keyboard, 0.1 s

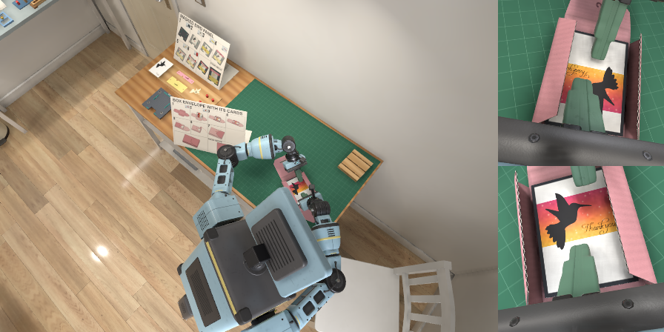R 189 1554 507, -26 77 58, 91 -1 42, 0. L 176 1522 583, 30 71 -64, -91 1 -42, 0. Base. Camera 2399, -6 91 40, 100 6 0

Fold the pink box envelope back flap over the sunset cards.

R> r7 i1 L> a8 r5 w9 q2
